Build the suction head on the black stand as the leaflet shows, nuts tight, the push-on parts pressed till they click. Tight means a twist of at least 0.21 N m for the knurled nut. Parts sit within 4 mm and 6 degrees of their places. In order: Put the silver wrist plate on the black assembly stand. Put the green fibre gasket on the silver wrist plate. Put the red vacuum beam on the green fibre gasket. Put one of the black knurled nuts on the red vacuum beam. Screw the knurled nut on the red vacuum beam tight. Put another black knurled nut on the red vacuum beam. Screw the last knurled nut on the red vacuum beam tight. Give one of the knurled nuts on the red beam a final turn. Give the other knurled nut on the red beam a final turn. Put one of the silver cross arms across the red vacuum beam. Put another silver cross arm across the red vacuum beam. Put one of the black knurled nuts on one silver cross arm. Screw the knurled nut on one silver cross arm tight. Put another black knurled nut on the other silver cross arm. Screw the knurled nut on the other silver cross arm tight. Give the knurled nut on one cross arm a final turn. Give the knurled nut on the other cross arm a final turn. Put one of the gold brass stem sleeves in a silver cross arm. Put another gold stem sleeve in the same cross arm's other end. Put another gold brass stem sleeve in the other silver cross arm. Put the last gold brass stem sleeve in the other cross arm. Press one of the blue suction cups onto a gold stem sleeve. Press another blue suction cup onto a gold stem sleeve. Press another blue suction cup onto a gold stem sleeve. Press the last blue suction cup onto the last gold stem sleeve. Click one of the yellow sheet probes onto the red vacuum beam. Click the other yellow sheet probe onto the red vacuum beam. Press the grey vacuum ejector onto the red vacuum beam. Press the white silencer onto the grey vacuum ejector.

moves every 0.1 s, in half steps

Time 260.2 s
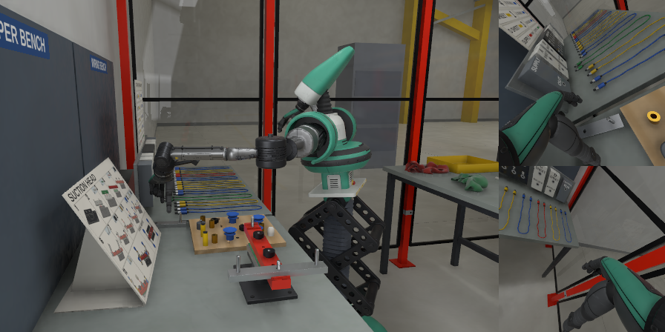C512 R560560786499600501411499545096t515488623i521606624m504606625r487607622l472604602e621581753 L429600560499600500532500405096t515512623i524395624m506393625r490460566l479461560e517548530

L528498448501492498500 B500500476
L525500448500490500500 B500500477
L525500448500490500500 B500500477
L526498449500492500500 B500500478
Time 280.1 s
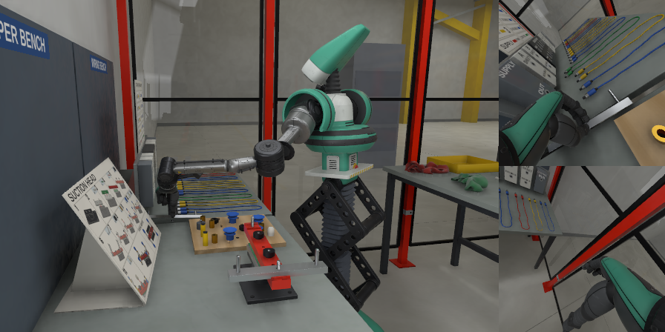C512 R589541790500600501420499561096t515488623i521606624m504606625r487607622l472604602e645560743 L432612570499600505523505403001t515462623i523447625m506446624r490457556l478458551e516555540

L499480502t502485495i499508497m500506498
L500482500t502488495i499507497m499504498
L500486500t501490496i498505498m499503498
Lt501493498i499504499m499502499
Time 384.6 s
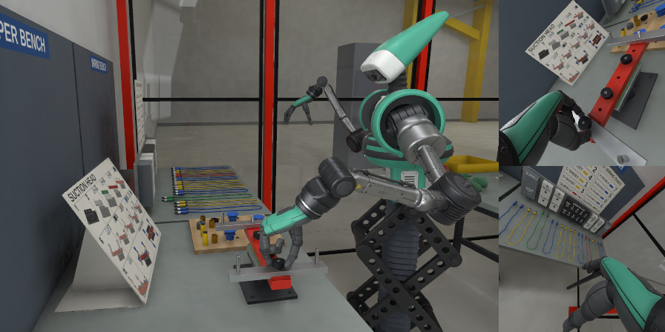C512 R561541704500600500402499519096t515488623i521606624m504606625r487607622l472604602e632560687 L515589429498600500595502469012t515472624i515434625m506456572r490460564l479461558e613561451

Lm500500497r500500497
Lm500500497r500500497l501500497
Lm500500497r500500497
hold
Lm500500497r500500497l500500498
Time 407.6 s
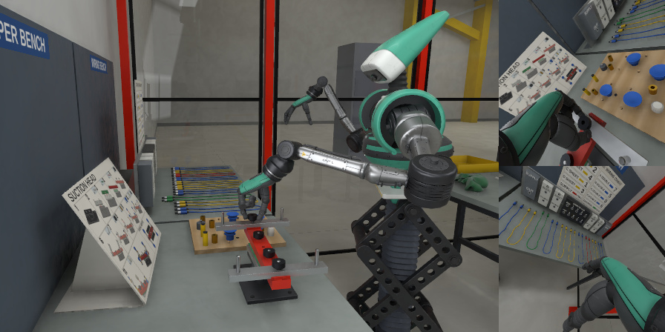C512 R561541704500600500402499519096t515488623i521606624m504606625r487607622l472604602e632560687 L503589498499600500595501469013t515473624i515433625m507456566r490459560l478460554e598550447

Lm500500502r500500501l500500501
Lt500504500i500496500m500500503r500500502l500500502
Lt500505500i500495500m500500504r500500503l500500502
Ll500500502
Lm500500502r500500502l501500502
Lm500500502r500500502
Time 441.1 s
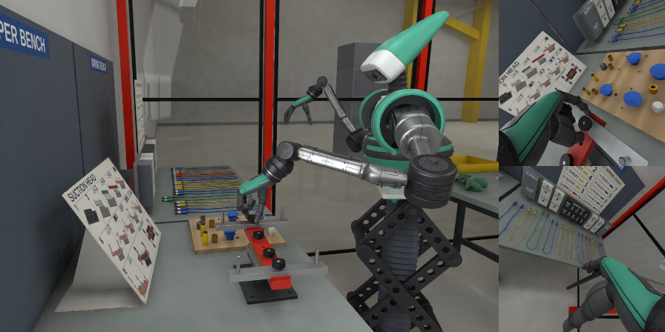C512 R561541704500600500402499519096t515488623i521606624m504606625r487607622l472604602e631560687 L503589498499600500595501469010t499470624i531434626m507455574r490459566l479460560e598550447

Lt515507500i485494500
Lt512503500i489499500
Lt506495499i495506499
Lt503488498i500512498
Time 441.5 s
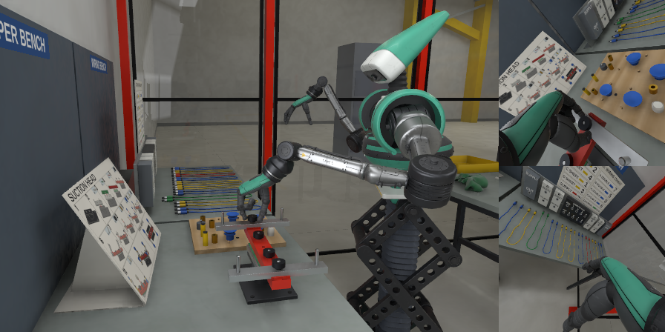C512 R561541704500600500402499519096t515488623i521606624m504606625r487607622l472604602e632560687 L503589498499600500595501469014t514473624i515433625m507455574r490459566l479460560e598550447

Lt501486497i501513497
Lt498489498
Lt497489497i502511497
Lt497488497i504511497
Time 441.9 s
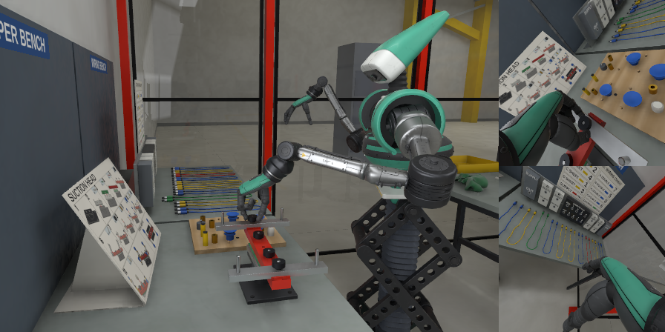C512 R561541704500600500402499519096t515488623i521606624m504606625r487607622l472604602e632560687 L503589499499600500595501469012t512471624i516434625m507455574r490459566l479460560e598550447

Lt496487497i505512497
Lt496487498i505512497
Lt497486498i504513497
Lt499485498i503513497
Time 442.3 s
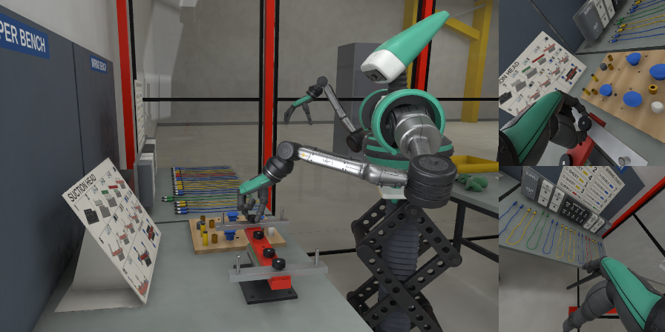C512 R561541704500600500402499519096t515488623i521606624m504606625r487607622l472604602e632560687 L503589499499600500595501469007t505468624i525437625m507455574r490459566l479460560e598550447

Lt500486498i501513497
Lt501486499i499513497
Lt495500500i503501500
Lt494503500i504498500
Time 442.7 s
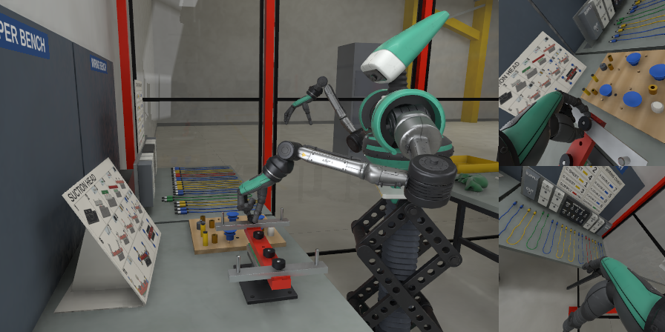C512 R561541704499600500402499519096t515488623i521606624m504606625r487607622l472604602e632560687 L503589499499600500595501469002t500465624i529440626m507455574r490459566l479460560e598550447

Lt496505500i503496500
Lt502507500i498494500
Lt510508500i491492500
Lt516508500i486493500
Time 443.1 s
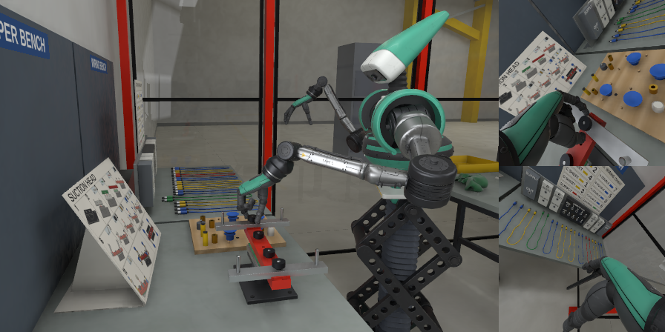C512 R561541704500600500402499519096t515488623i521606624m504606625r487607622l472604602e631560687 L503589498499600500595501469015t504473625i525431626m507455574r490459566l479460560e598550447

Lt514505500i487496500
Lt508498499i492502499
Lt504491498i498510498
Lt502486497i501514497
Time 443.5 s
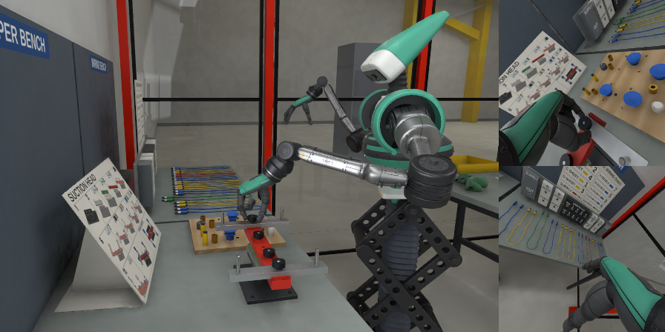C512 R561541704500600500402499519096t515488623i521606624m504606625r487607622l472604602e632560687 L503589498499600500595501469013t515472624i515434625m507455574r490459566l479460560e598550447

Lt499488498i502512498
Lt498489498
Lt497489497i503511497
Lt496488497i504511497
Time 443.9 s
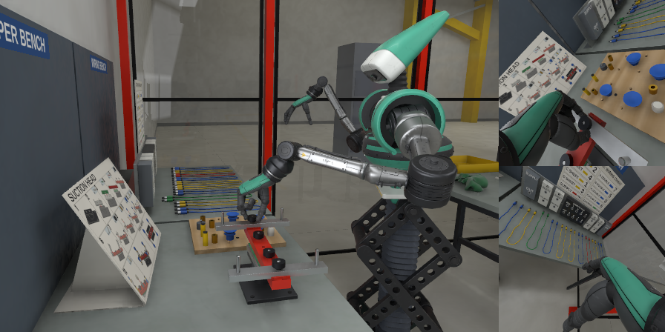C512 R561541704500600500402499519096t515488623i521606624m504606625r487607622l472604602e632560687 L503589498499600500595501469011t512471624i517435625m507455574r490459566l479460560e598550447

Lt496487498i505512497
Lt496486498i504513497
Lt497485498i503513497
Lt499485498i502514497
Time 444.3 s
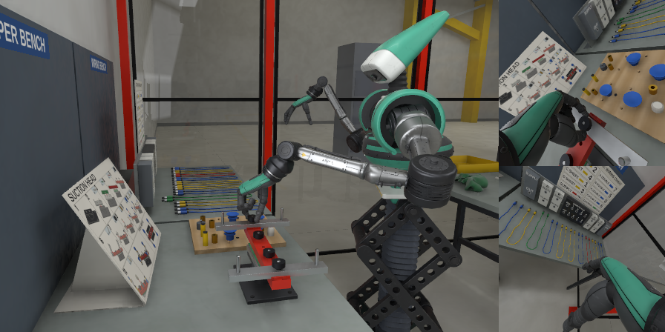C512 R561541704499600500402499519096t515488623i521606624m504606625r487607622l472604602e632560687 L503589499499600500595501469006t504467624i526437626m507455574r490459566l479460560e598550447

hold
Lt496499500i503502500
Lt495502500i504499500
Lt495503500i504498500
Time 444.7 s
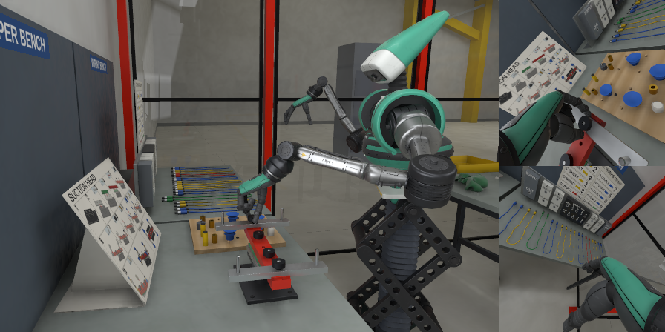C512 R561541704500600500402499519096t515488623i521606624m504606625r487607622l472604602e632560687 L503589498499600500595501469005t498467624i531438626m507455574r490459566l479460560e598550447

Lt499505500i500496500
Lt506507500i493493500
Lt514508500i487492500
Lt516507500i486494500
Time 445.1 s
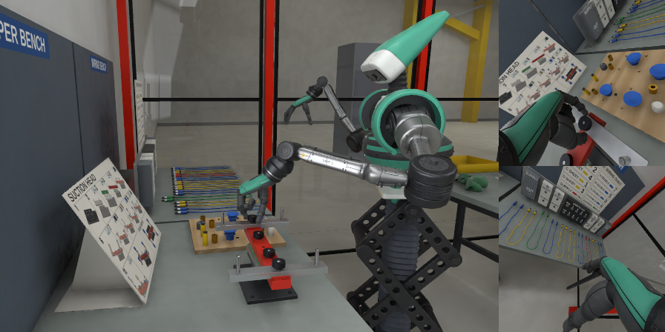C512 R561541704500600500402499519096t515488623i521606624m504606625r487607622l472604602e631560687 L503589498499600500595501469017t507475625i522430626m507455574r490459566l479460560e598550447

L500500500t511502499i491500499
Lt505494498i496507498
Lt502487498i500513498
Lt501487498i501513498
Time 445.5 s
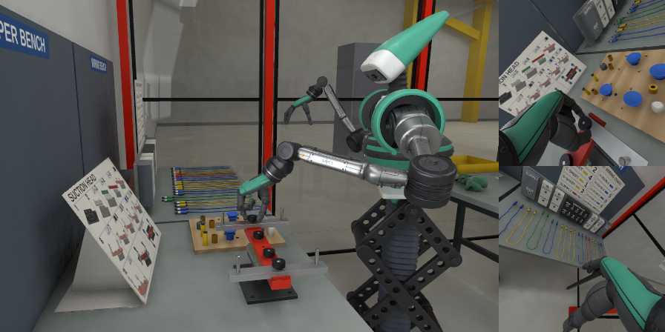C512 R561541704500600500402499519096t515488623i521606624m504606625r487607622l472604602e632560687 L503589498499600500595501469012t515472624i516434625m507455574r490459566l479460560e598550447

Lt498489498
Lt497489497i502511497
Lt497488497i504512496
Lt496487497i505512496
Lt496486498i505513497
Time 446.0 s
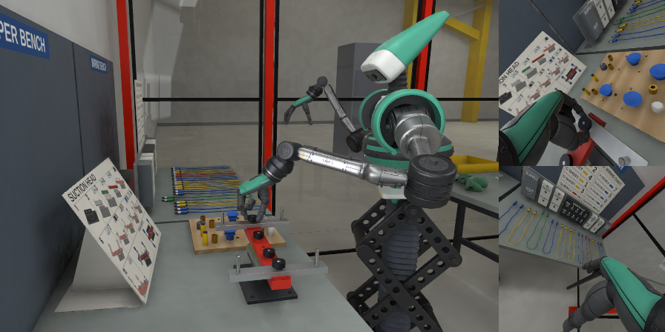C512 R561541704500600500402499519096t515488623i521606624m504606625r487607622l472604602e632560687 L503589498499600500595501469011t511471624i520435625m507455574r490459566l479460560e598550447

Lt496485498i504513497
Lt498485498i503514497
Lt500485498i501514497
Lt502486498i498514496
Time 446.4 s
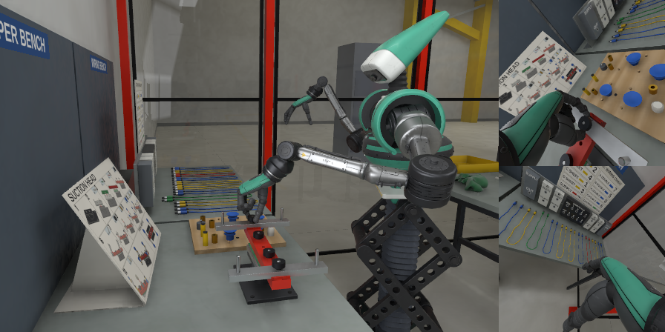C512 R561541704499600500402499519096t515488623i521606624m504606625r487607622l472604602e632560687 L503589498499600500595501469005t503466624i528438626m507455574r490459566l479460560e598550447

Lt495501500i502500500
Lt494503500i504498500
Lt496505500i502496500
Lt504507500i497494500
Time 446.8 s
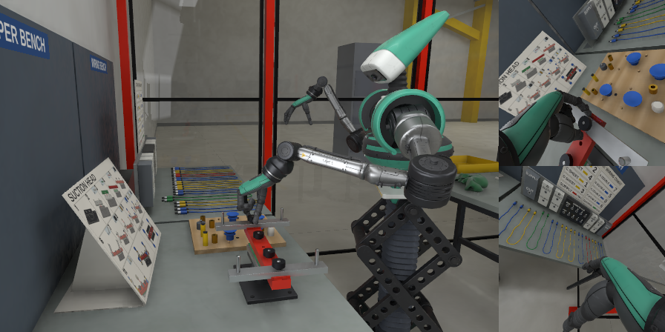C512 R561541704500600500402499519096t515488623i521606624m504606625r487607622l472604602e632560687 L503589498499600500595501469007t496468624i532437626m507455574r490459566l479460560e598550447

Lt511509500i489492500
Lt516508500i485493500
Lt513504499i488497499
Lt507497499i494504499
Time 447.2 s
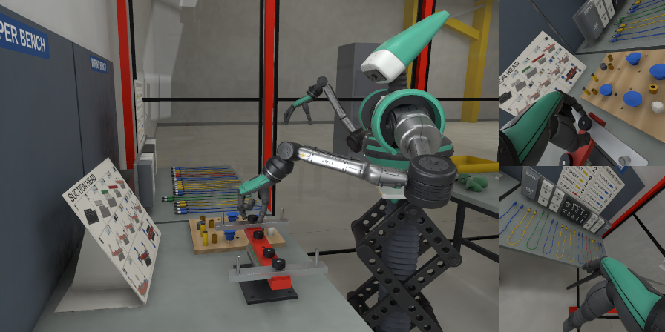C512 R561541704500600500402499519096t515488623i521606624m504606625r487607622l472604602e632560687 L503589498499600500595501469019t512476624i517429625m507455574r490459566l479460560e598550447

Lt503489498i499511498
Lt502486498i501514498
Lt498488498i501512498
Li502512497
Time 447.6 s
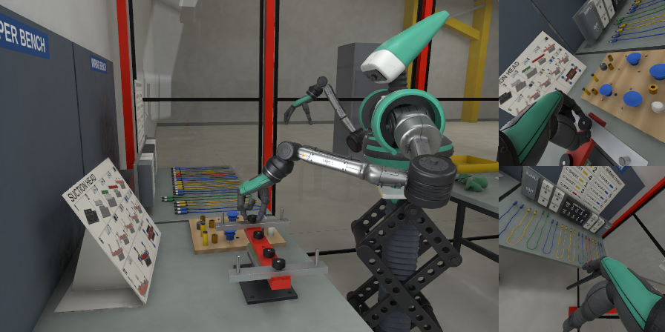C512 R561541704500600500402499519096t515488623i521606624m504606625r487607622l472604602e632560687 L503589498499600500595501469012t514472624i515434625m507455574r490459566l479460560e598550447

Lt497489497i503512497
Lt497488497i505512497
Lt496487497i505513496
Lt496486498i505514497
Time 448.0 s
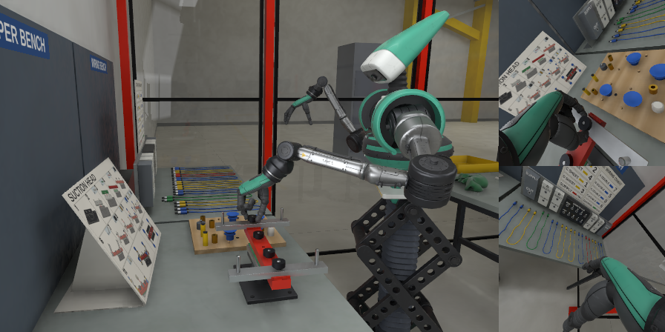C512 R561541704500600500402499519096t515488623i521606624m504606625r487607622l472604602e632560687 L503589498499600500595501469010t508470624i522435625m507455574r490459566l479460560e598550447

Lt497485498
Lt499485498i501514496
Lt501485498i499514496
Lt496499500i503502500
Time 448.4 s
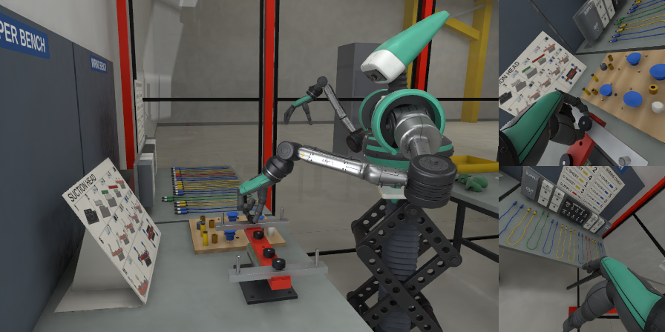C512 R561541704500600500402499519096t515488623i521606624m504606625r487607622l472604602e632560687 L503589498499600500595501469003t501465624i529438625m507455574r490459566l479460560e598550447

Lt494502500i504499500
Lt496504500i504498500
Lt501506500i499496499
Lt509508500i492493500
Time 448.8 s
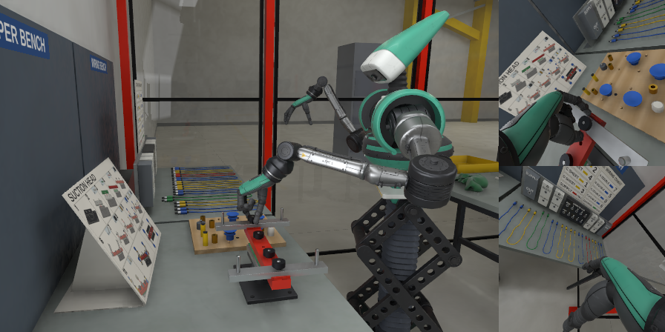C512 R561541704500600500402499519096t515488623i521606624m504606625r487607622l472604602e631560687 L503589498499600500595501469010t498470624i531435625m507455574r490459566l479460560e598550447

Lt514509500i486492500
Lt514506500i486495500
Lt509500499i491501499
Lt505492499i497509499
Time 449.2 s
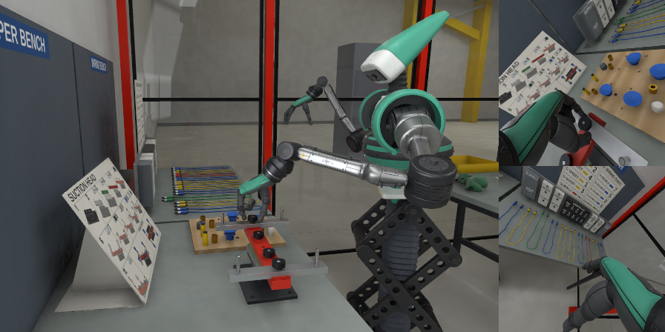C512 R561541704500600500402499519096t515488623i521606624m504606625r487607622l472604602e632560687 L503589498499600500595501469017t514475624i515430625m507455574r490459566l479460560e598550447

Lt502487498i500513498
Lt499488498i502513498
hold
Lt497489497i503512497
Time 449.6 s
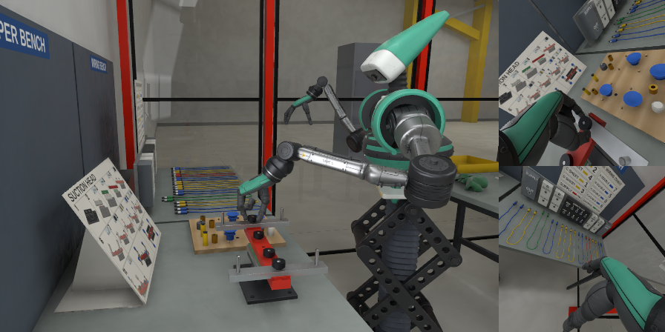C512 R561541704500600500402499519096t515488623i521606624m504606625r487607622l472604602e632560687 L503589498499600500595501469012t513472624i516434625m507455574r490459566l479460560e598550447

Lt497488497i504512496
Lt497487497i505512496
Lt497486498i505513497
Lt498485498i504514497
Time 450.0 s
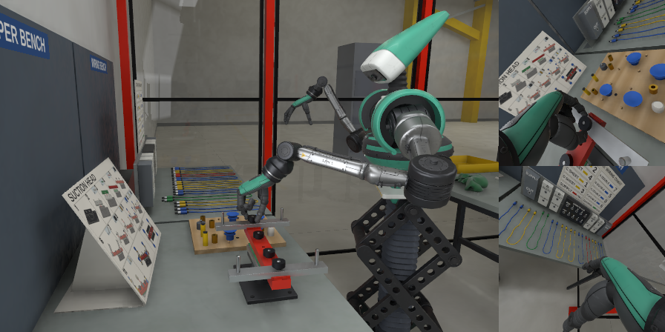C512 R561541704500600500402499519096t515488623i521606624m504606625r487607622l472604602e632560687 L503589498499600500595501469009t506469624i524436625m507455574r490459566l479460560e598550447

Lt499485499i502514497
Lt501486498i500514496
Lt497498500i503502500
Lt496502500i503499500
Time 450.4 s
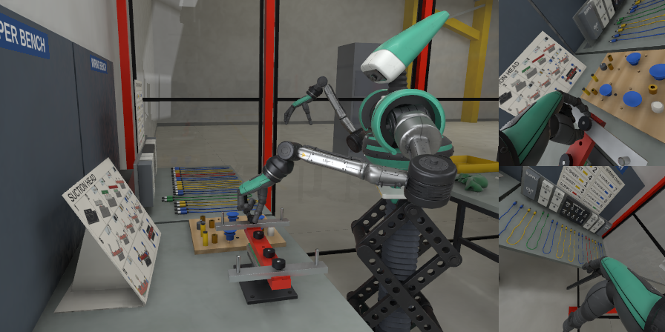C512 R561541704500600500402499519096t515488623i521606624m504606625r487607622l472604602e632560687 L503589499499600500595501469003t499466624i530439625m507455574r490459566l479460560e598550447

Lt496503500i504498500
Lt498504500i501496500
Lt505507500i495493500
Lt513509500i488492500
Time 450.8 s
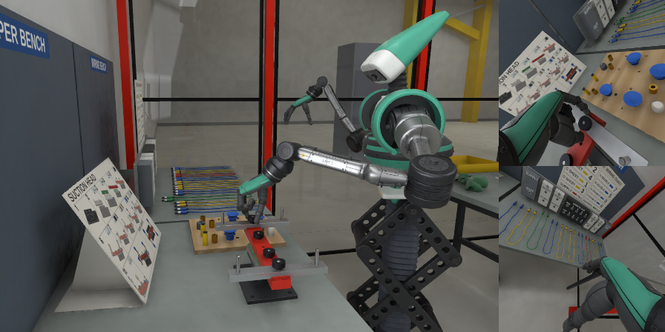C512 R561541704500600500402499519096t515488623i521606624m504606625r487607622l472604602e632560687 L503589498499600500595501469012t500471624i528433625m507455574r490459566l479460560e598550447

Lt516508500i485494500
Lt512503500i489499500
Lt506495499i495506499
Lt503488498i500512498
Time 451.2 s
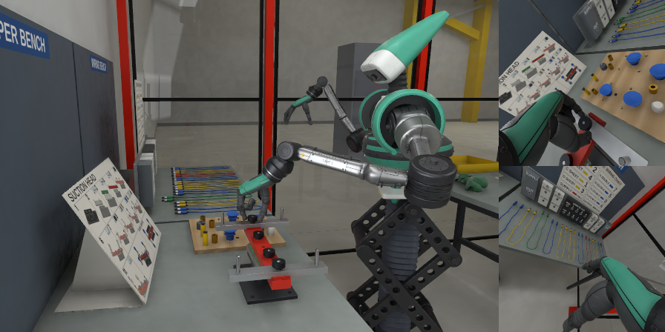C512 R561541704500600500402499519096t515488623i521606624m504606625r487607622l472604602e632560687 L503589498499600500595501469015t515474624i515433625m507455574r490459566l479460560e598550447

Lt501486497i501513497
L500500500t498488498i502511498
hold
Lt497488497i503511497
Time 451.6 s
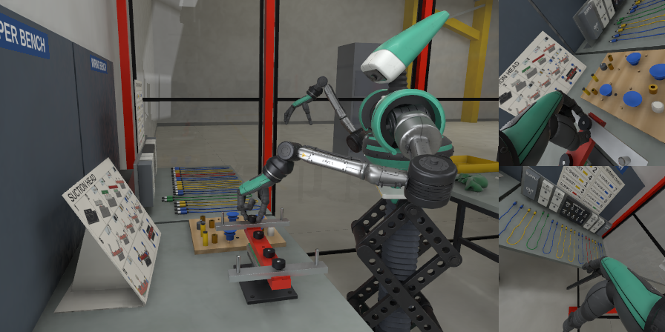C512 R561541704499600500402499519096t515488623i521606624m504606625r487607622l472604602e632560687 L503589498499600500595501469012t513472624i517434625m507455574r490459566l479460560e598550447

Lt497488497i504511496
Lt497487497i505512496
Lt497486498i504512497
Lt498486498i502513497
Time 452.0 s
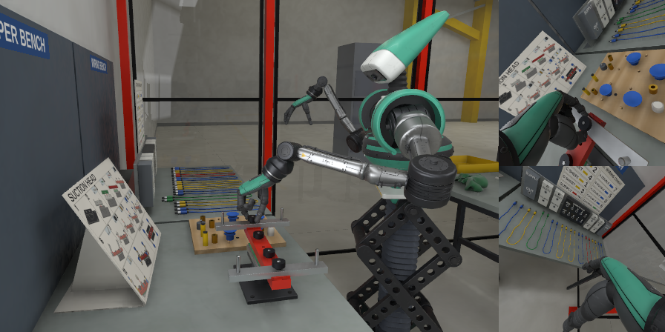C512 R561541704500600500402499519096t515488623i521606624m504606625r487607622l472604602e632560687 L503589498499600500595501469009t507469624i523436625m507455574r490459566l479460560e598550447

Lt500486498i501513497
Lt501487498
Lt497501500i503500500
Lt495504500i504496500
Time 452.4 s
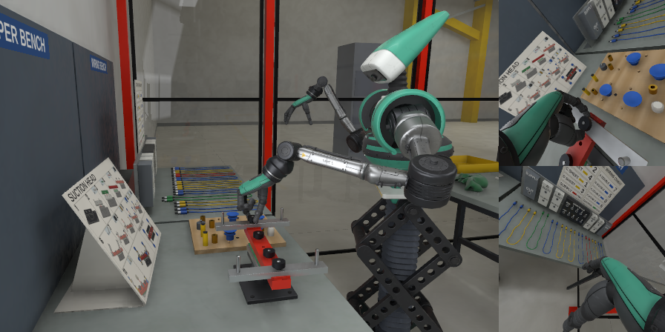C512 R561541704500600500402499519096t515488623i521606624m504606625r487607622l472604602e632560687 L503589499499600500595501469005t501467624i529438625m507455574r490459566l479460560e598550447

Lt497505500
Lt502506500i498494500
Lt509507500i491494500
Lt513506500i486494500
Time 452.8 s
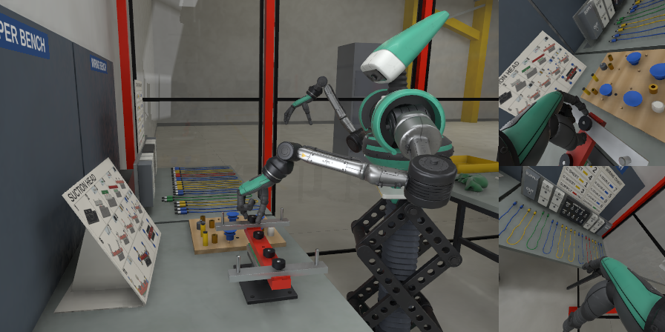C512 R561541704500600500402499519096t515488623i521606624m504606625r487607622l472604602e631560687 L503589498499600500595501469016t505474624i524431625m507455574r490459566l479460560e598550447

Lt512503500i488498500
Lt507498500i494503500
Lt504491499i499510499
Lt502486498i501514498
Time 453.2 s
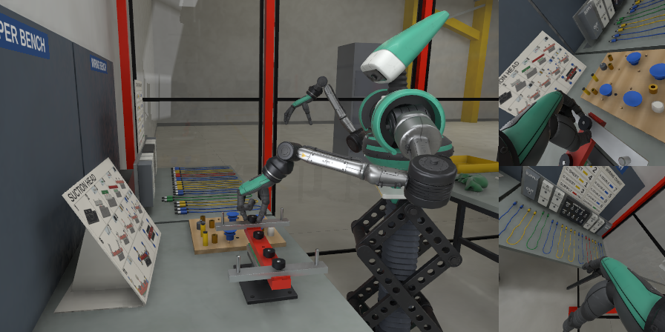C512 R561541704500600500402499519096t515488623i521606624m504606625r487607622l472604602e632560687 L503589498499600500595501469013t515472624i516434625m507455574r490459566l479460560e598550447

Lt498488497i501512497
hold
Li502510497
hold
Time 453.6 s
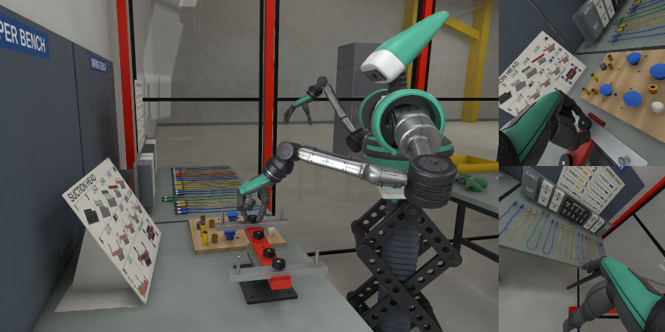C512 R561541704500600500402499519096t515488623i521606624m504606625r487607622l472604602e632560687 L503590498499600500595501469012t513472624i516435625m507455574r490459566l479460560e598550447

Li503510497
Lt499489497
hold
Lt499489498i501511497
